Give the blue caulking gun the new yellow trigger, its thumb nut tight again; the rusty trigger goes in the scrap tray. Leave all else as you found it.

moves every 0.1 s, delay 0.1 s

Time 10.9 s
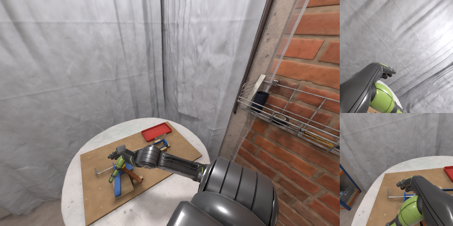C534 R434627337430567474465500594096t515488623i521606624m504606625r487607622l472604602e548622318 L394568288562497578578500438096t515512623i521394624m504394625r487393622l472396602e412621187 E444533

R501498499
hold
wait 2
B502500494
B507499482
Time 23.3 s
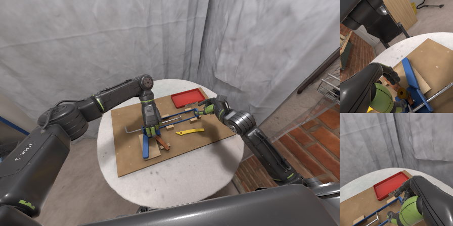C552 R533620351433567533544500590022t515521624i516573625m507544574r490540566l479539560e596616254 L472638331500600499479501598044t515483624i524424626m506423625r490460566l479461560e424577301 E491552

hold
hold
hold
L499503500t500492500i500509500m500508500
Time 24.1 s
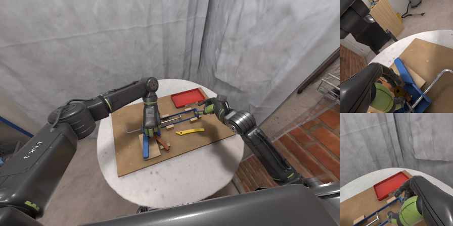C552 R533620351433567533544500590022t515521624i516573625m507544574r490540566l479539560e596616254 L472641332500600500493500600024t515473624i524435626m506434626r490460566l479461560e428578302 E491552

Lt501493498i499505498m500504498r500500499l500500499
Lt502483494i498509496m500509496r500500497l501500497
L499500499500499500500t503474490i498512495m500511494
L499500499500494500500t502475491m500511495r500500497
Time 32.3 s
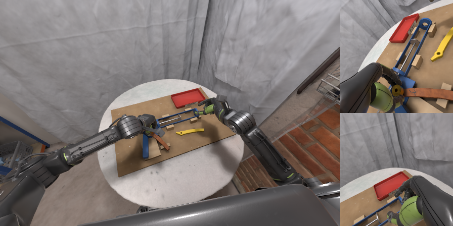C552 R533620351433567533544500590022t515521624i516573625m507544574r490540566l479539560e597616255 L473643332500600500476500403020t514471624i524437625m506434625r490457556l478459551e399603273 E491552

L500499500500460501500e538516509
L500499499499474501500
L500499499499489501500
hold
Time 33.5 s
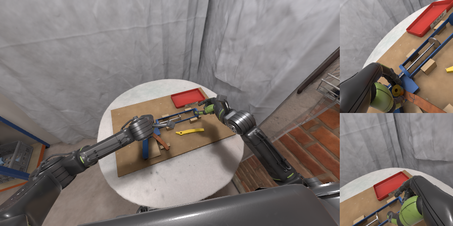C552 R533620351433567533544500590022t515521624i516573625m507544574r490540566l479539560e596616255 L473643332500600499507499400027t515474624i524434625m506431625r490457556l478459551e408608274 E491552

L499499498500555500500i500498500r500501502l500501501
L499499498500552500500t500501500r500502506l501502505e469465504
L499499499500549499500i500498500r500502504l500501504
L498498500500546499500r500501507l500500505e487467514
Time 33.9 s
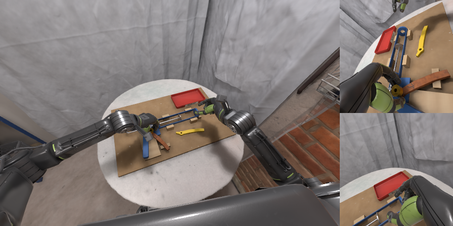C552 R533620351433567533544500590022t515521624i516573625m507544574r490540566l479539560e597616255 L473643331498600499435498424031t515476624i524431625m507430625r490459559l478460553e393596274 E491552

L498498500500544499500r500501505l500501504e495465520
L499498500500542499500r500501505l501501504
L499498501500540499500r500500502e512488518
L500499500500543500500r500500501
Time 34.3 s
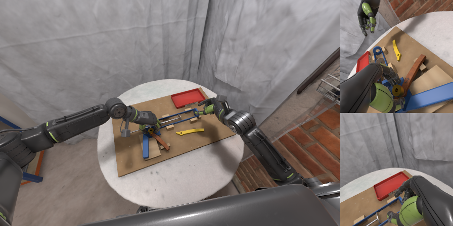C552 R533620351433567533544500590022t515521624i516573625m507544574r490540566l479539560e597616254 L472643331499600499402499478031t515476624i524430625m507430625r490460565l478461559e391583281 E491552

L500499500501548500500
L500499499500553500500
L499499499500556500500
L500498500500558500500e550490529
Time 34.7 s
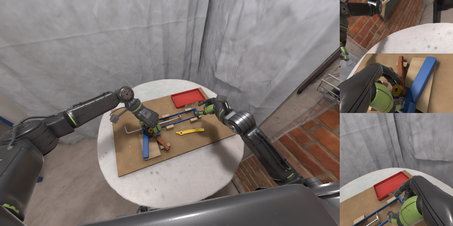C552 R533620351433567533544500590022t515521624i516573625m507544574r490540566l479539560e597616254 L472643332500600500408500539031t515476624i524430625m507430625r490460566l479461559e403582290 E491552

L500499500501559501500
L499499499501555501500
L498499499500544501500
L498499500500528501500
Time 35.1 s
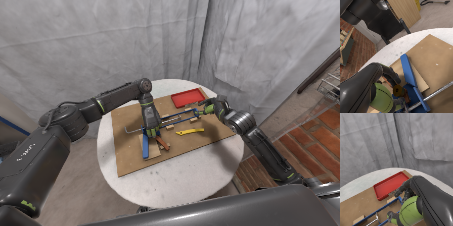C552 R533620351433567533544500590022t515521624i516573625m507544574r490540566l479539560e596616254 L472642332501600500475501597031t515476624i524430625m507430625r490460566l479461559e423578300 E491552

L499499499501513501500
hold
hold
hold
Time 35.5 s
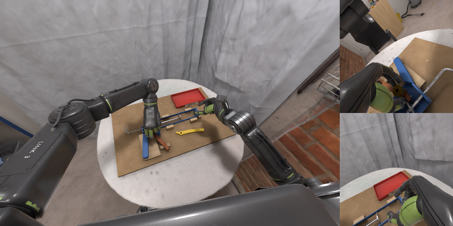C552 R533620351433567533544500590022t515521624i516573625m507544574r490540566l479539560e596616254 L472642332500600500493500600031t515476624i524430625m507430625r490460566l479461559e428577302 E491552

L499499500t500495500i500504500m500505500
hold
Lm500505500
Lt500496500i500504500m500505500
Lt500501500i500504500m499500500
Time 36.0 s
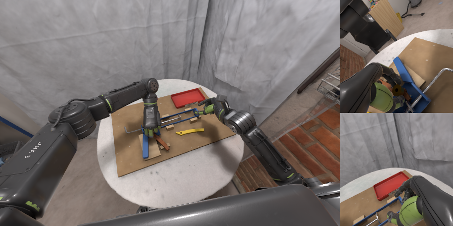C552 R533620351433567533544500590022t515521624i516573625m507544574r490540566l479539560e596616254 L472642332500600500493500600024t515473624i524434625m507434626r490460566l479461559e429577302 E491552

hold
Lt501494498i499501499m500504498
L499500499t501488497i499503499m500507498r500500497l500499498
L499500499500496500500t501492498i499501499m500505498l501500497
L499499499500489500500t501491498i499503499r500500497e494498500
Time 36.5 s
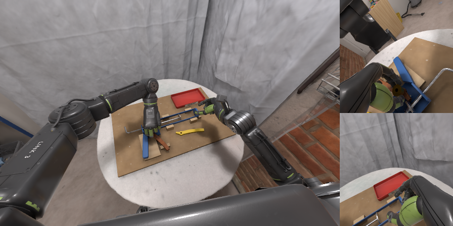C552 R533620351433567533544500590022t515521624i516573625m507544574r490540566l479539560e596616254 L472642332500600500492500600021t515471624i524436625m506435625r490460565l479461558e429577302 E491552

L499499499500477500500t501490498i499504499m500506498r500500497l501499498
L500499499500461499500t501489497r500500497l501500498
L500499498500450499500l500500498
L500499498500445499500t501489497i500505499m500507498r500500497l500500498e451509478
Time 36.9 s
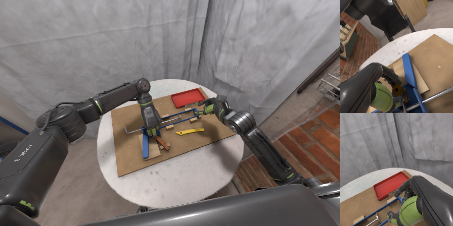C552 R533620351433567533544500590022t515521624i516573625m507544574r490540566l479539560e596616254 L472642332499600500460500591021t515471624i523435625m506435625r490460561l479460555e421579300 E491552

L500499499500444499500l500500498
L500499499500445499500t501487497i499505499r500499497l500499498
L500499499500447499500t501485496i499506498m499508497l500499498
L500499499500452499500t501487496i499505498e469497478
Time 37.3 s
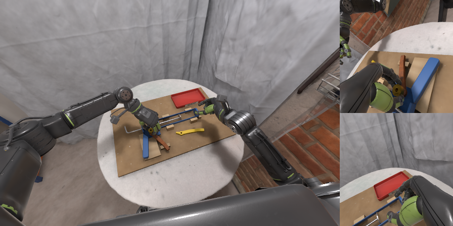C552 R533620351433567533544500590022t515521624i516573625m507544574r490540566l479539560e597616255 L472642332499600500403499524020t515471624i524436625m507435625r490459558l479460553e401582290 E491552

L501499499500455499500t501490498i499504499m499506498r499499499l500499499
L501499500500458499500m500506498e483501484
L501499499500460499500t502488497i499505499m500507497l500499499e491515483
L501499499500459500500t502486496m500507497r500499499e499529481
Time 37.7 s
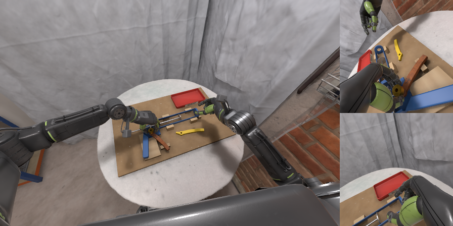C552 R533620351433567533544500590022t515521624i516573625m507544574r490540566l479539560e597616255 L472642332500600500408500460021t514471624i523436625m506435625r490458557l478459551e390581281 E491552

L500500499500457500500t502484495i499506498m500508497
L500500500500452500500r500498499
L500499500500448500500m500509497
L500499500500446500500
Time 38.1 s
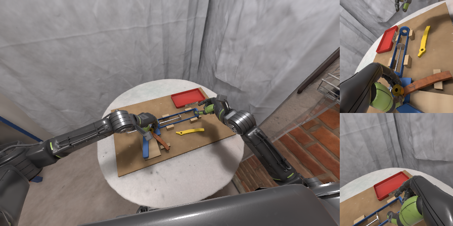C552 R533620351433567533544500590022t515521624i516573625m507544574r490540566l479539560e597616255 L472642332500600499452499412020t514470624i524436625m506435625r490457556l478458551e392593275 E491552

L500499500500446500500
L500499500500452500500e539519511
L500500500500462500500
L500499499500478501500
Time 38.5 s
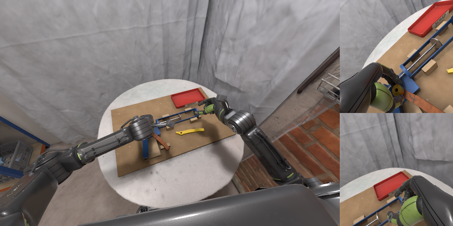C552 R533620351433567533544500590022t515521624i516573625m507544574r490540566l479539560e596616255 L473642332501600500523500403020t514470624i524436625m506435625r490457556l478458551e406605276 E491552

L499499498499491501500
L499500499499498501500t502487497i499505499m500508497
Lt502490497i500504499m500507497
L499499499t502492498i500503499m500506498
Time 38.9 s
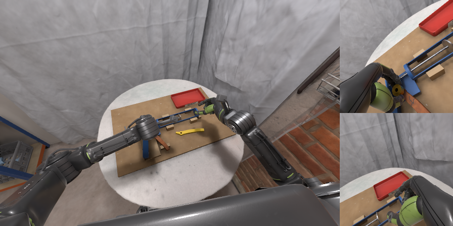C552 R533620351433567533544500590022t515521624i516573625m507544574r490540566l479539560e596616255 L473642332500600500536500407020t514471624i524436625m506435625r490457556l478458551e412607278 E491552

L499499499500503500500t501496499i500501499m500502499
L499499499500506500500t499500500i499499500m500499500
L499499499500517500500t499502500i499497500m500497500
L500499499500529500500t499504500i500496500m500496500e472485496
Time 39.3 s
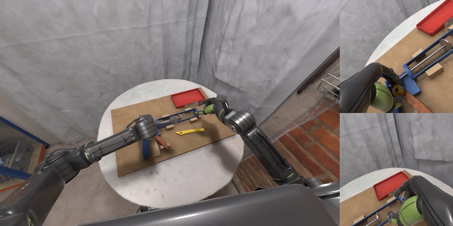C552 R533620351433567533544500590022t515521624i516573625m507544574r490540566l479539560e596616255 L472642332500600500532500405022t515472624i524435625m506435625r490457556l478458551e411606278 E491552

L499499498500541500500
L499499498500549500500i500499500m500498500
L499499498500551500500t500501500i500499500m500498500r500500503l500501501
L500499498500550500500t501501500i500499501m500499500r500502506l501502506
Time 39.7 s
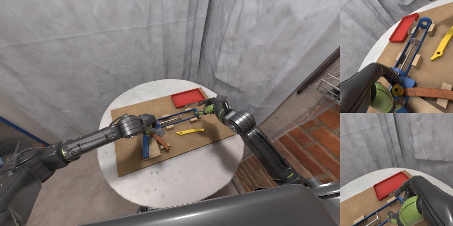C552 R533620351433567533544500590022t515521624i516573625m507544574r490540566l479539560e597616255 L473643332499600499467499406029t514475624i524432625m506431625r490457556l478458551e398599275 E491552

L500498499501547499500r500504505l500502504
L499498500501543499500r500502505l501502504
L499499500500540499500r500499503l500501504
L499499500500538500500r500499503
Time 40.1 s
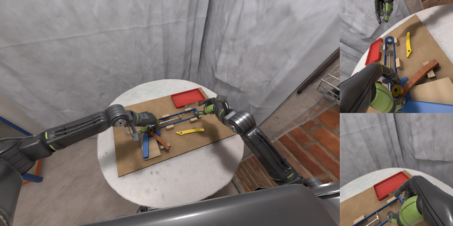C552 R533620351433567533544500590022t515521624i516573625m507544574r490540566l479539560e597616255 L472643332499600500416499446031t515476624i524430626m506430625r490460562l478461556e390587277 E491552

L499498500500540500500r500500502
L500498499500543500500l501500502
L500498499500547500500r500501501
L500499499500550500500r500501501
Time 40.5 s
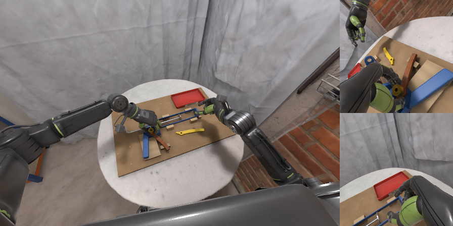C552 R533620351433567533544500590022t515521624i516573625m507544574r490540566l479539560e597616255 L472643332499600500400499505031t515476624i524430626m506430625r490459565l479461559e394583284 E491552

L500499499500552500500
L500499499500553500500r500500501
L499499499500553500500e546489526
L499499499501553501500
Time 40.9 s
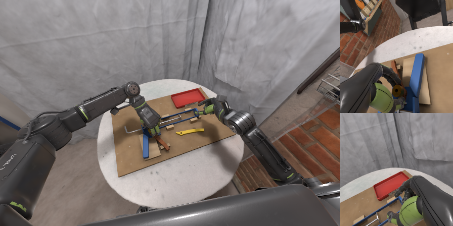C552 R533620351433567533544500590022t515521624i516573625m507544574r490540566l479539560e597616254 L472642332500600499431501573031t515476624i524430626m506430625r490460566l479461560e410582294 E491552

L499499500501547501500
L499499500500538501500
L498499499500524501500
L499500499500511501500
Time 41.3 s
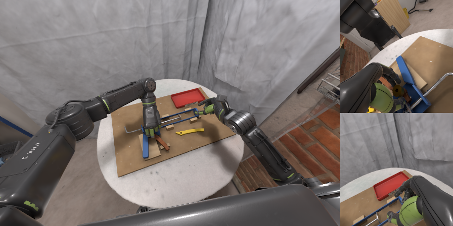C552 R533620351433567533544500590022t515521624i516573625m507544574r490540566l479539560e596616254 L472642332500600499483501599031t515476624i524430626m506430625r490460566l479461560e427578302 E491552

hold
L499499499501500500500
hold
hold
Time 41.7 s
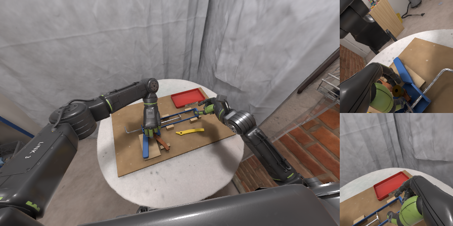C552 R533620351433567533544500590022t515521624i516573625m507544574r490540566l479539560e596616254 L472642332500600500493500600031t515476624i524430626m506430625r490460566l479461560e429578302 E491552

Li500502500m500501500
Lt500496500i500506500m500505500
hold
Lt500496500i500506500m500505500
Lt500501500i500501500m500501500
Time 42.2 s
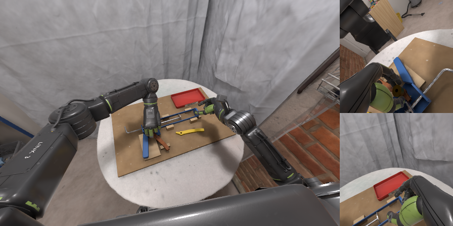C552 R533620351433567533544500590022t515521624i516573625m507544574r490540566l479539560e596616254 L472642332500600500493500600025t515474624i524435626m506433625r490460566l479461560e429578302 E491552

Lt500495499i499503499m500502499r500500499l500500499
Lt501490498i499505498m500504498r500500497l500500497
Lt501487497i499506498m500505498l501500497
Lr500500497
L499499499500495500500t501487497i499507498m500506498r500500497l501499497
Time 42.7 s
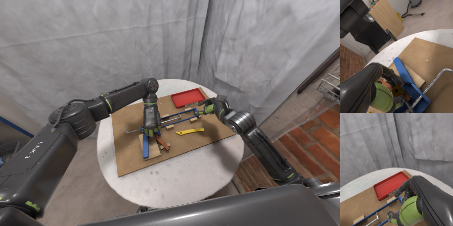C552 R533620351433567533544500590022t515521624i516573625m507544574r490540566l479539560e596616254 L472642332500600500493500600021t515472624i524437625m506435625r490460564l479461558e429578302 E491552

L499499499500488500500m500507498e493499499
L500499498500474499500r500500497
L500499498500457499500i499507498r500500497l500500498
L500499498500448499500t502486496l500500498e455510482
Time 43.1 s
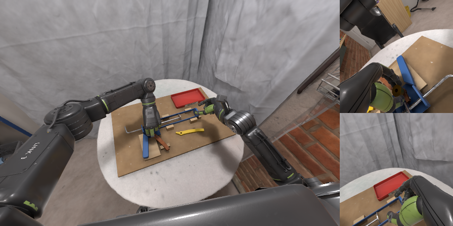C552 R533620351433567533544500590022t515521624i516573625m507544574r490540566l479539560e596616254 L472642332500600500473500596021t515472624i524437625m507435625r490460561l479460555e424578301 E491552

L500499499500446500500t502485496i499507498m499507497r500499497l500500498
L500499499500445500500t502484495i499508498m499508497l500499498
L500499499500444499500
L500499499500448499500r499499499e461500473
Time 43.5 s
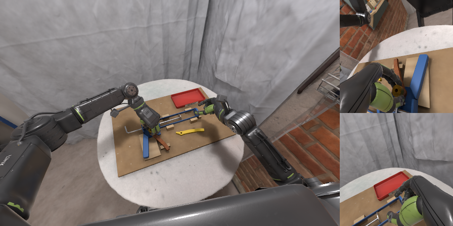C552 R533620351433567533544500590022t515521624i516573625m507544574r490540566l479539560e597616254 L472642332499600500412499548020t515472624i524437625m506435625r490459557l479460552e405582292 E491552

L500499499500453499500
L500499499500456499500r499499499l500499499
L500499499500458499500e485507482
L501499498500458500500e494522480
